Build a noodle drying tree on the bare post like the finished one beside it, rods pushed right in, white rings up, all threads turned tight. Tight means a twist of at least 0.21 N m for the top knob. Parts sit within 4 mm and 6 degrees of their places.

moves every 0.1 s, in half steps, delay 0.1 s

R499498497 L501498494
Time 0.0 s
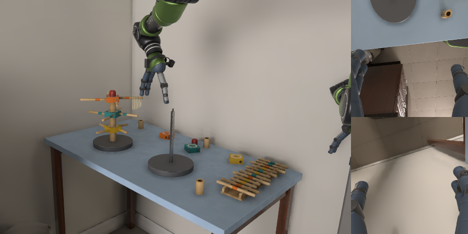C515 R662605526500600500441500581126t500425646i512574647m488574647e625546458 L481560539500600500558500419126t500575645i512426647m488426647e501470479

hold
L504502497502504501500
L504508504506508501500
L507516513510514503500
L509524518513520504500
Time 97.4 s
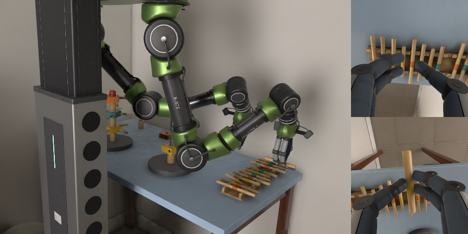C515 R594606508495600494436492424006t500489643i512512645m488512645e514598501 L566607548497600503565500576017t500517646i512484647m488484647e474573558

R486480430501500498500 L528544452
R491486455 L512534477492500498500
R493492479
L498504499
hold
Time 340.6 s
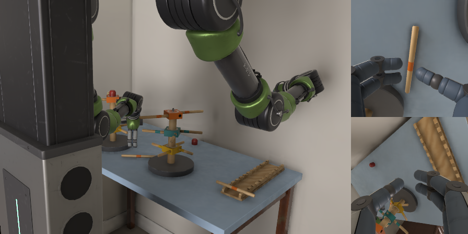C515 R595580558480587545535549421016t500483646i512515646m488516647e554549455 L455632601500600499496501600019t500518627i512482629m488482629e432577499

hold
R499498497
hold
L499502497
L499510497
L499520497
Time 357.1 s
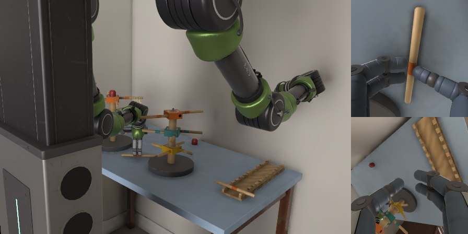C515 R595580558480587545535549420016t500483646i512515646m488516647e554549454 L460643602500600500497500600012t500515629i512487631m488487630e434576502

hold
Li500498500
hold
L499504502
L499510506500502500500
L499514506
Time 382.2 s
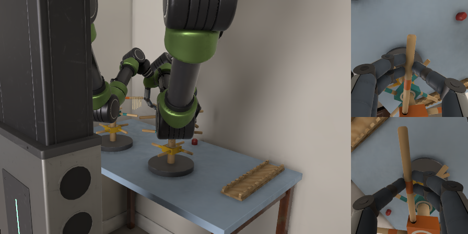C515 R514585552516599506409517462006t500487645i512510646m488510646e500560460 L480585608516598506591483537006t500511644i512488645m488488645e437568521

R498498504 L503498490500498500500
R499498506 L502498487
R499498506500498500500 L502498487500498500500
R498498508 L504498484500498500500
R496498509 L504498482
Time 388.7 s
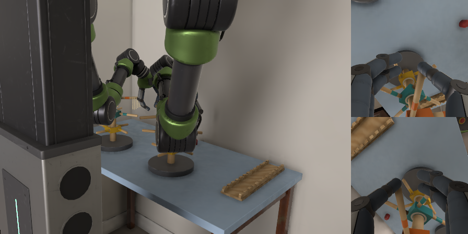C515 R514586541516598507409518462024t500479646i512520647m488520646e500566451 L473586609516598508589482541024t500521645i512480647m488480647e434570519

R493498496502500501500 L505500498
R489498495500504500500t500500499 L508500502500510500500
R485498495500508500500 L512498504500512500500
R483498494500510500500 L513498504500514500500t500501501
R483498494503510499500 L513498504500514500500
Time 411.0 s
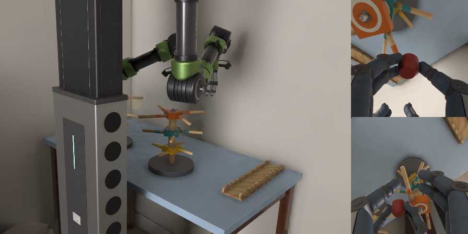C515 R534564591496600494521495402026t500478645i512521647m488521647e507545507 L510569592519598503502497600022t500520644i512481646m488480646e418545577

R469554505509482496500 L446476424496528509500
R478556505505488498500 L467494450496520504500
R488540501 L484504474
R494522499 Lm500510497
R498506499 L498502495499502502500
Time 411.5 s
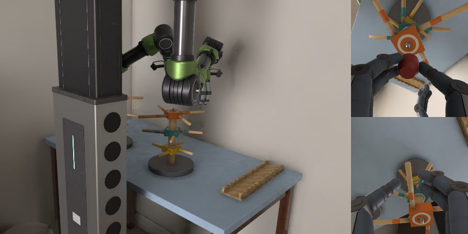C515 R528574592500600500532500405026t500478645i512521647m488521647e504545499 L499564577514599497521500598022t500520644i512481646m488480646e411545580

hold
hold
R498508499 L498512499496500503500
R498516499500498500500 L497524501493500505500
R498526499 L496536503489498508500
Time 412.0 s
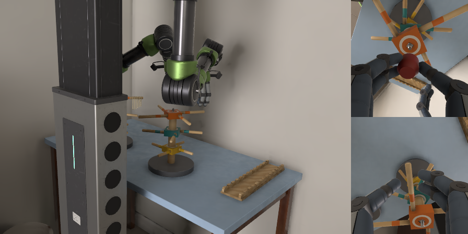C515 R528575592500600500532500405026t500478645i512521647m488521647e504545499 L499565577513599496522501598022t500520644i512481646m488480646e411545580

R498530499501498498500 L495542502488498510500
R498532499 L496538500492500507500
R498532499 L497530501
R498526499 L498522499
R498518499t500504500i500496500m500496500 L498516499
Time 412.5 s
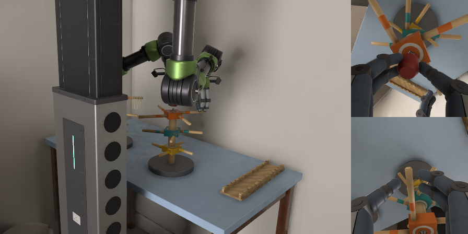C515 R528582592500600500533500406026t500478645i512521647m488521647e503545497 L498573577507599490521509597022t500520644i512481646m488480646e410544579

R499510497t500505500i500495500m500495500 L498514499
Rt500505500i500495500m500495500 L498512499
Rt500505500i500495500m500495500 L499512497
Rt500504499i500497499m500497499 L499510497
Rt500513494i500490496m500490496
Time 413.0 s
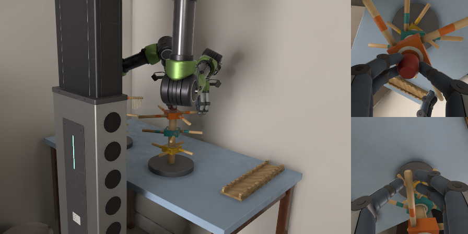C515 R528584592500600500533500406015t500483645i512516647m488516647e503545496 L498576578507599490521509597022t500520644i512481646m488480646e409544579

Rt500504499i500496499m500497499
Rt500509497i500492498m500492498
Rt500515493i500487495m500487495 Lt500490497m500511496
hold
Rt500513494i500489496m500489496
Rt500510496i500491497m500491497 L498500499500502500500
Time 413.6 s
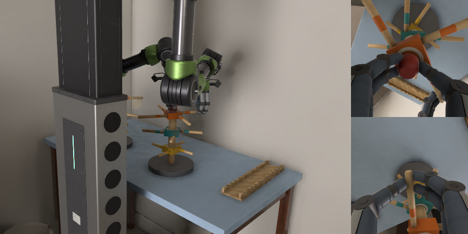C515 R528584592500600500533500406006t500489644i512512646m488512646e503545496 L498577577507599490521508597022t500520644i512482646m488480646e409544579

Rt500509497i500492497m500492497 L498500499500512500500
Rt500508497 L498500499500526500500t500492498i500507498m500509497
Rt500507497i500493497m500493497 L501500498500554500500t500494499i500506499m500507498
Rt500507498i500494498m500494498 L501500498500580500500
Rt500506498m500495498 L501502498500600500500t500493498i500506498
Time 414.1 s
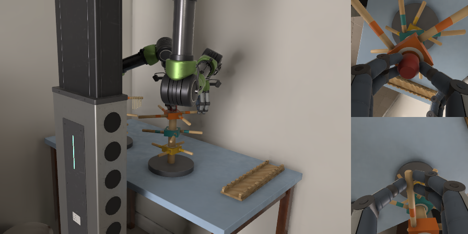C515 R528584592500600500533500406007t500488644i512512646m488512646e503545496 L498577577505599488541509591023t500521645i512481646m488480646e407544579

Ri500495498 L501502498500606500500t500492498i500507498m500507498
Rt500505498 L501500498499602497500
Ri500496499m500496499 L501500498499588497500t500494498i500505498m500505498
Rt500504499 L499500497499564497500t500498499i500502499m500502499
L499500497499536497500t500501500i500499500m500499500
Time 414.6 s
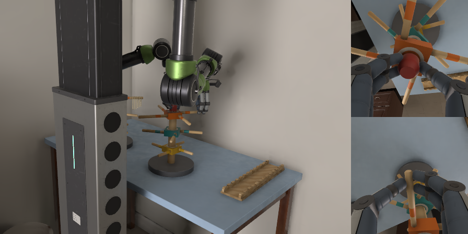C515 R528584592500600500533500406008t500487645i512512646m488512646e503545496 L499577577496599488591509540023t500521645i512482646m488480646e402543577

Rm500496499 L495500497499504488500t500502500i500498500m500498500
Rt500503499i500497499m500497499 L492500498498476481500t500503500i500497500m500496500
Rt500502499i500498499m500498499 L490500497499438484500t500504500i500496500m500496500
Rt500501499i500499499m500499499 L493500496500406491500i500497500m500498500
L497500496502382496500t500502500
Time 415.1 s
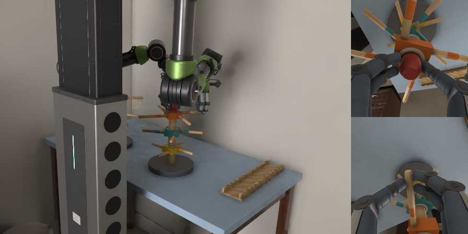C515 R528584592500600500533500406009t500487645i512513646m488512646e503545496 L498577577505599488586502551032t500526645i512478646m488477646e396541577

R498500499t500501500 L501500498503372499500i500504500m500502501
Rt500504499i500497499m500496499 L504496497504378497500t500501500m500503501
Rt500508497i500494498m500494498 L502496496503394499500
Rt500509496i500493497m500493497 L500498496503424499500i500504500m500505500
Rt500508497i500494498m500494498 L499498497500456500500i500499500m500505500
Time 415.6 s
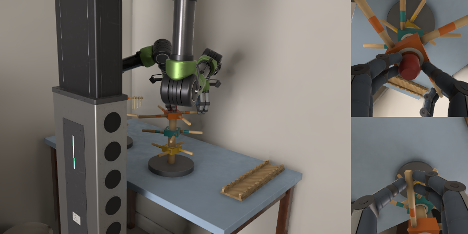C515 R528585592500600500533500406008t500487645i512512646m488512646e503545496 L498577577514599498517500599031t500528645i512480646m488479647e405543581

Rt500506498 L498500499500492500500i500499500m500505500
L498500499499524502500i500501500m500501500
L498500499499562502500t500496499i500504499m500503498
Rt500506498i500495499m500495499 L497500501499594502500t500490498i500508498m500507497
Rt500505498i500496499 L497498501500618500500t500485496i500511496m500510496
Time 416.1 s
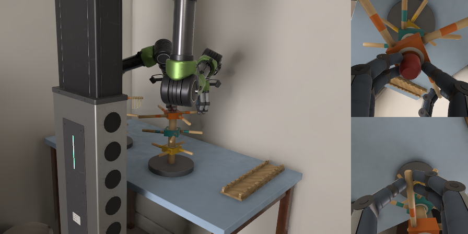C515 R528585592500600500533500406008t500487645i512512646m488512646e503545496 L498578577512599496527501596027t500526645i512482646m488483646e406544581

Rm500496499 L499498502501628498500i500511496
Rt500504499i500497499m500497499 L499498502500622496500t500488496i500511497m500511497
Rt500502499i500498499m500498499 L499496502500606496500t500491497i500508498m500508498
L502496501500576496500t500497499i500502499m500502499
Rt500501500i500499500m500499500 L502496501500544496500t500501500i500499500m500499500
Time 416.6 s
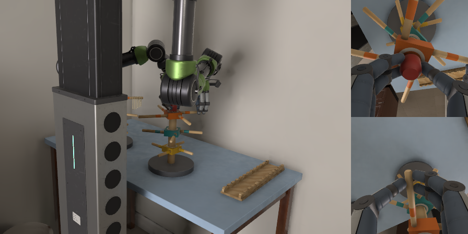C515 R528584592500600500533500406008t500487645i512512646m488512646e503545496 L498578577505599488591501542022t500523644i512484646m488484646e395541578

L500496500499508497500t500502500i500497500m500497500
Rt500503499i500498499m500497499 L498498499500478500500t500504500i500497500m500497500
Rm500497499 L497500496500440500500
Rt500503499i500498499 L497500496500406500500m500498499
Rt500502500m500498499 L497500496500382500500t500499500i500495500m500495500
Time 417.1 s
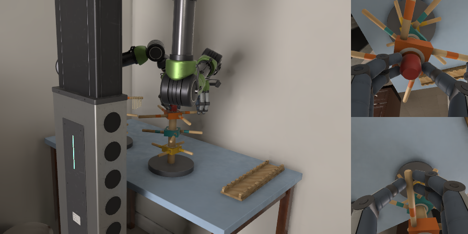C515 R528584592500600500533500406009t500487645i512512646m488512646e503545496 L498578577506599488586501551030t500527644i512480646m488480646e395541577

L499498497501372498500t500498501i500503500m500503500
Ri500499500 L502496496503378499500t500497501m500503501
Rt500501499 L502498496503394499500t500497501i500504501
Rm500499499 L502498496502424501500t500496500i500504500m500499500
Rt500501500i500499500m500499500 L499498497500456500500t500495500i500499500
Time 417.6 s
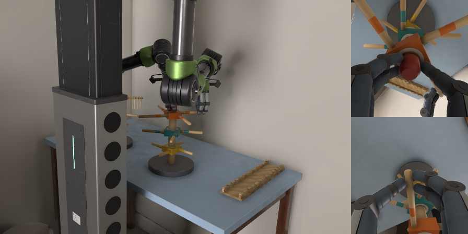C515 R528584592500600500533500406009t500486645i512513646m488512646e503545496 L498577577514599498517500599027t500525645i512481647m488481647e405543581

Rt500501500 L498498499500492500500t500495499i500504499m500505499
Rt500504499i500498499m500497499 L498500499500522500500t500491497i500508497m500510498
Rt500503499m500497499 L498500499499562502500t500486494i500513495m500513496
Rm500498499 L498500499499594502500
Rt500502500i500499500 L498498499500618500500t500490497i500509497m500508497
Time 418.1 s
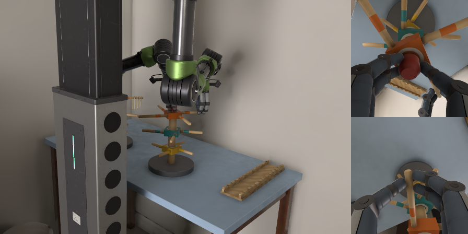C515 R528585592500600500533500406009t500487645i512512646m488512646e503545496 L498578577513599496527501596023t500522645i512483646m488483646e406544581

Rt500501500m500499500 L498498499501628498500t500489496i500510497m500509497
L498498499499622497500t500487496i500511497m500510497
L500498500500606496500t500489497i500508498m500508498
Ri500499500 L500498500500576496500t500496499i500502499m500502499
L501498498500544496500t500501500i500499500m500499500
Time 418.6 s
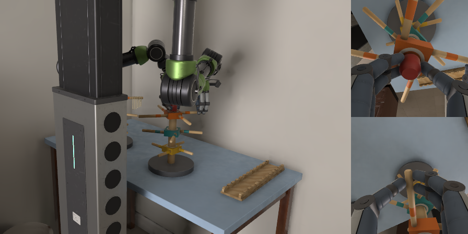C515 R528585592500600500533500406009t500486646i512513647m488513647e503545496 L498578577505599487591501542023t500523645i512484646m488483646e396541578

L499498497501510498500t500502500i500497500m500497500
Rm500499500 L498498499500478500500t500503500i500497500m500496500
L496498498500440500500t500503500i500497500
L497500496500406500500
Ri500500499 L497500496500382500500t500501500i500495500m500495500
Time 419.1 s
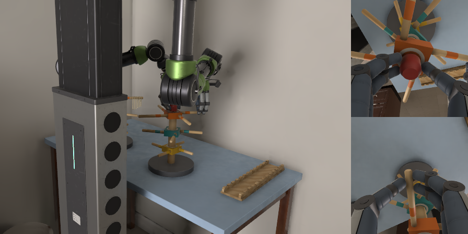C515 R528584592500600500533500406010t500486646i512513647m488513647e503545496 L498577577506599488586501551031t500527645i512480646m488479646e395541577

L499498497501372498500t500497500i500504500m500504500
L502496496501378498500t500496500
Rt500500499i500499500 L502498496503394499500i500505500m500505500
L502498496502424501500t500496500i500505500m500505500
L499498497502456501500t500496501i500505500m500500499
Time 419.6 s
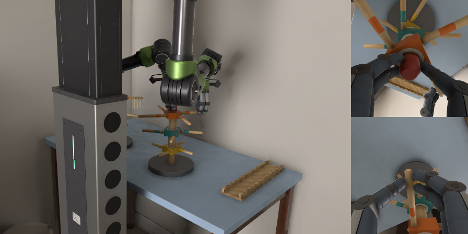C515 R528584592500600500533500406010t500486645i512513646m488513647e503545496 L498577577514599497517500599026t500524645i512482647m488480647e405543581

Rt500501500 L498498499500490500500t500500501i500501500m500501500
Rt500503500i500499500m500498499 L498500499500522500500t500495498i500504498m500505498
Rt500503499i500498499 L500500500499562502500t500490496i500508497m500510497
Ri500498500 L499500502499596502500i500508497
L499498502500618500500t500490497i500509497
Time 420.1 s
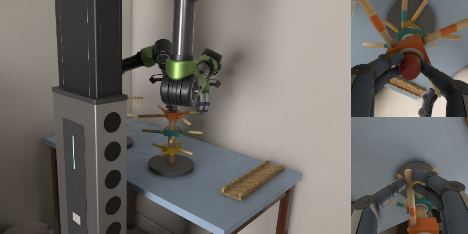C515 R528585592500600500533500406009t500487645i512512646m488513647e503545496 L498578577513599496527501596023t500522645i512484646m488482646e406544581

Rt500501500i500499500 L498498499499626497500
L500498500499620497500t500489496i500510497m500510497
Rm500499500 L500498500500606496500t500487496m500511497
L501498498500576496500t500485495i500510496m500511496
L501498498500546496500
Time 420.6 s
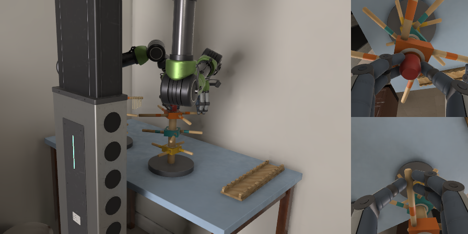C515 R528585592500600500533500406008t500487645i512512646m488512646e503545496 L498578577505599487591501542022t500522645i512485646m488482646e396541577

L501498498501522498500i500511496
hold
hold
hold
Rt500499500 Lt500489496i500508497m500509497
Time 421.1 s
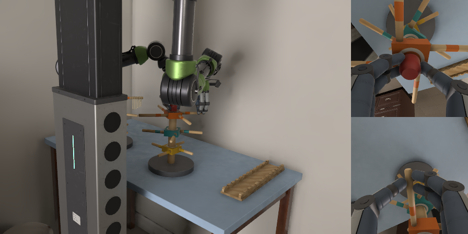C515 R528584592500600500533500406008t500487645i512512646m488512647e503545496 L498578577504599487596500528022t500522645i512485646m488482646e395541575

Rt500499500m500500499 Lt500496499i500503499m500503499
Ri500501500m500501500 Lt500501500i500499500m500499500
Rt500498500i500502500m500503500 Lt500502500i500498500m500498500
L499498497t500503500i500497500m500497500
Ri500502500 Lt500504500i500496500m500496500
Lt500505500i500491500m500494500
Lt500502500
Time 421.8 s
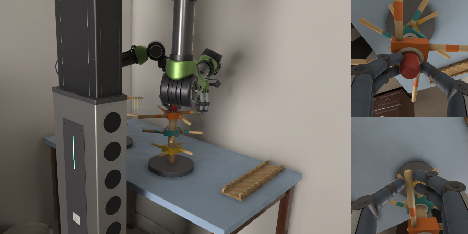C515 R528584592500600500533500406012t500485645i512514646m488514646e503545496 L498577577504599487596500528029t500526645i512481647m488479647e395541575

Li500495500m500497500
Lt500499500
L498500499500498500500
L498500499500486500500
L498500499500468500500
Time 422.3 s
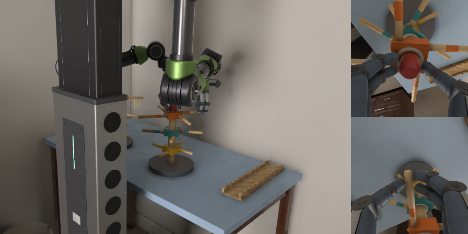C515 R528585592500600500533500406013t500485645i512514646m488515646e503545496 L498577577504599487596500529037t500528645i512474647m488474647e395541576

L497500496500436500500
L497500496500406500500
L497498496500384500500
L499498497500372500500t500497500i500504500m500504500
L502496496501378498500t500496500i500505500m500505500
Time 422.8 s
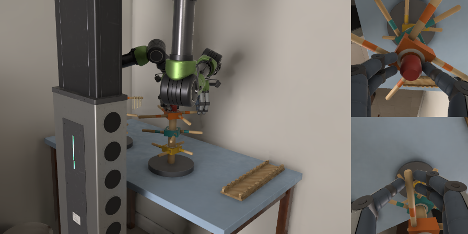C515 R528584592500600500533500406013t500485645i512514646m488515646e503545496 L497578577510599491563501578036t500527645i512474647m488474647e397541580

L502498496503394499500t500496500i500505500m500505500
L502498496502424501500t500496500i500505500m500505500
L499498497502456501500t500499500i500505500m500505500
L498498499500492500500t500501500i500505500m500505500
L496500498500522500500i500502500m500501500
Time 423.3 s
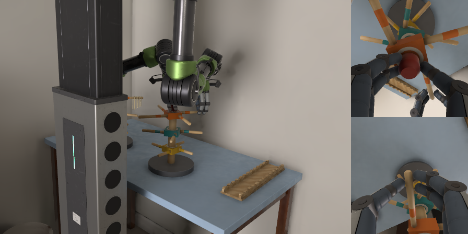C515 R528585592500600500533500406013t500485645i512514646m488515646e503545496 L498577577514599499505500600026t500524645i512481647m488481647e408544581

L498500499499562502500t500494498i500504498m500504498
L497500501499594502500t500488497i500508497m500508497
L499500502500618500500t500484495i500511496m500511496
L499498502501628498500i500511496
L500498500500622496500i500511496m500511496
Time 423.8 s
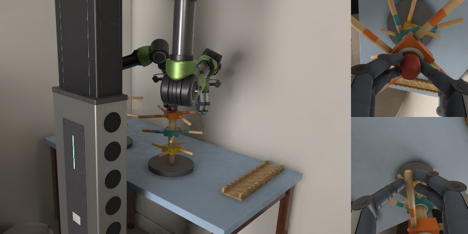C515 R528585592500600500533500406013t500485645i512514646m488515646e503545496 L498578577509599491559502581022t500522645i512483646m488483646e401543581

L500496500500606496500t500490496i500508497m500508497
L500496500500576496500t500496499i500502499m500503499
L500496500500544496500t500501500i500499500m500499500
L499496497499508497500t500502500i500498500m500498500
L498498499500478500500t500503500i500497500m500497500
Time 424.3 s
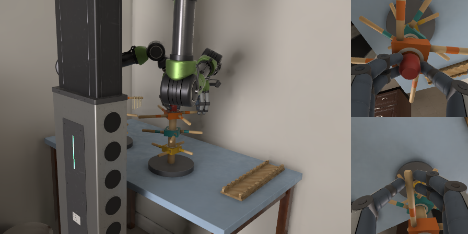C515 R528584592500600500533500406013t500485645i512514646m488515646e503545496 L498578577504599487595500531025t500523645i512481646m488482646e395541576

L497500496500440500500t500504500i500496500m500496500
L497500496500406500500
L497500496500382500500
L499498497500372500500t500497500i500504500m500504500
L502496496503378499500
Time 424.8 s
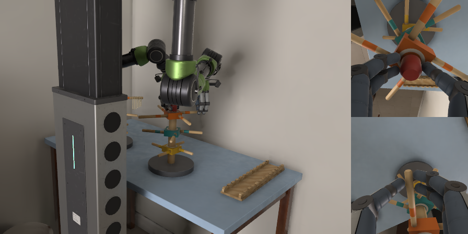C515 R528584592500600500533500406013t500485645i512514646m488515646e503545496 L497578577510599491563501578033t500528645i512478646m488478646e397541580

L502498496503394499500t500496500m500505500
L502498496502424501500t500496500i500504500m500505500
L499498497500456500500t500501500i500499500m500501500
L498498499500490500500t500495499i500503499m500504498
L498498499500522500500t500490496i500508497m500509496
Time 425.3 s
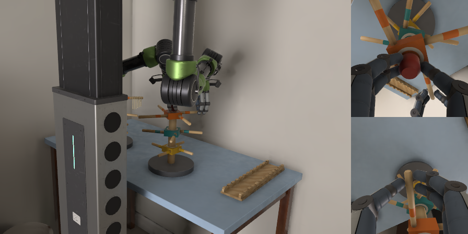C515 R528585592500600500533500406013t500485645i512514646m488515646e503545496 L498577577514599499506500600026t500525645i512481646m488481647e408544581

L497500501500562500500t500485495i500511496m500512495
L497500501500596500500m500511496
L497498501500618500500i500510497m500512496
L498498499500628500500
L500498500501622498500
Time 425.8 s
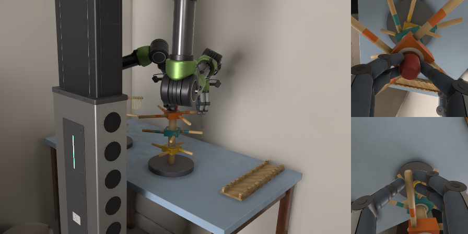C515 R528585592500600500533500406013t500485645i512514646m488515646e503545496 L498578577510599491559501580022t500522644i512484646m488483646e400542581

L500498500500606496500t500490497i500507498m500508497
L500496500500576496500t500497499i500502499m500503499
L500498500500544496500t500501500i500499500m500499500
L499498497501508498500t500502500i500498500m500498500
L499498497500478500500t500503500i500497500m500497500
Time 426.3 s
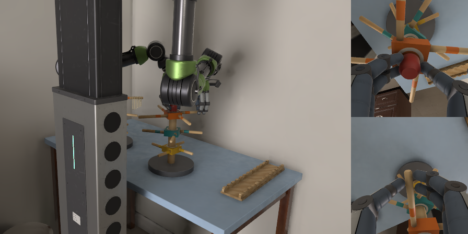C515 R528584592500600500533500406013t500485645i512514646m488515646e503545496 L498578577504599487595500531025t500524645i512482646m488481646e395541576

L497498496499440502500t500503500i500497500m500497500
L496500498500406500500
L497500496500382500500t500501500i500495500m500495500
L499498497501372498500t500498501i500503501m500504500
L502496496501378498500t500497501
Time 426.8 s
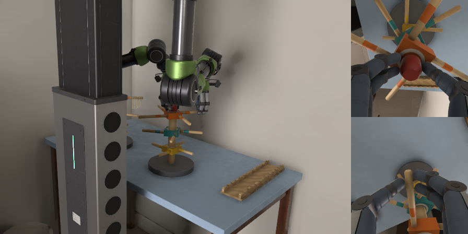C515 R528584592500600500533500406013t500485645i512514646m488515646e503545496 L497578577510599491563501578033t500527645i512478646m488477646e397542580

L502498496503394499500t500497501i500504500m500505500
L502498496502424501500t500495500i500506500m500505500
L499498497502456501500t500495500i500506500m500500499
L498500499500490500500t500499500i500501500m500501500
L498500499500522500500t500494498i500505498m500505498
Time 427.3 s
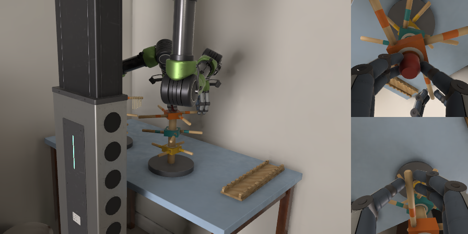C515 R528585592500600500533500406013t500485645i512514646m488515646e503545496 L498577577514599499505500600025t500523646i512483648m488481647e408544581

L498500499499562502500t500489496i500509496m500510497
L499500502499596502500m500509497
L499500502500618500500i500509497
L499498502501628498500t500488496i500510497m500510497
L500498500500620496500t500487496i500511496m500511497
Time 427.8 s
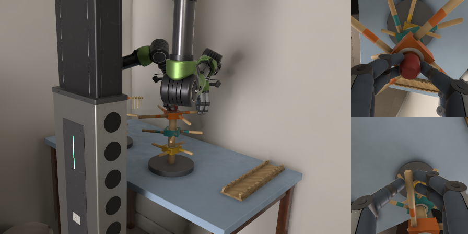C515 R528585592500600500533500406013t500485645i512514646m488515646e503545496 L498578577509599491559502580022t500522645i512483646m488482646e401543581

L500498500500606496500t500485495i500512496
L500498500500576496500
L501498498500548496500m500511496
hold
Lt500490497i500508497m500508497
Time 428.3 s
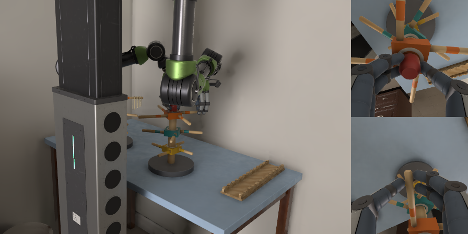C515 R528585592500600500533500406013t500485645i512514646m488515646e503545496 L498578577504599487595500530021t500522645i512484646m488483646e395541576

L499496497500502500500
Lt500488496i500509497m500509497
Lt500486495i500510496m500510497
Lt500489496i500508497m500508497
Lt500496499i500503499m500503499
R499500497 Lt500501500i500499500m500499500
Lt500503500i500498500m500498500
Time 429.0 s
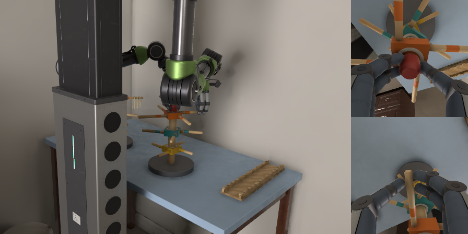C515 R528585592500600500533500406013t500485645i512514646m488515646e503545496 L498578577504599487596500528023t500522645i512483647m488482647e395541575

Lt500503500i500497500m500497500
Lt500504500i500496500m500496500
L498500499t500504500i500492500m500493500
Lt500502500m500495500
Lt500499500i500496500
